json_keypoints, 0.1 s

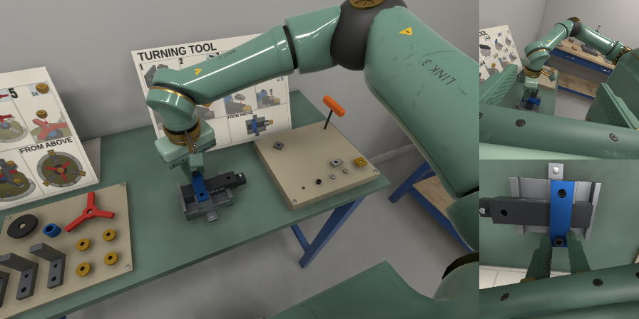R 466 -45 62, 0 -1 -100, -28 96 -1, 22. L 394 228 355, 5 -100 -7, -99 -5 12, 110. Base. Head -21 50. Camera 129 -28 487, 60 -23 -76, -36 -93 0
{"right": {"points": [466.3, -44.2, 182.1, 471.9, -65.0, 62.3, 460.1, -25.0, 62.0]}, "left": {"points": [388.0, 347.4, 362.7, 329.2, 224.3, 362.3, 458.0, 231.3, 346.8]}, "base": [0.0, 0.0, 0.000], "head": [-0.372, 0.870]}

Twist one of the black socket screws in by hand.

{"right": {"points": [466.9, -44.0, 182.7, 469.0, -54.6, 62.7, 464.0, -35.2, 62.6]}, "left": {"points": [388.1, 347.2, 362.8, 329.2, 224.1, 362.3, 458.1, 231.2, 346.9]}}
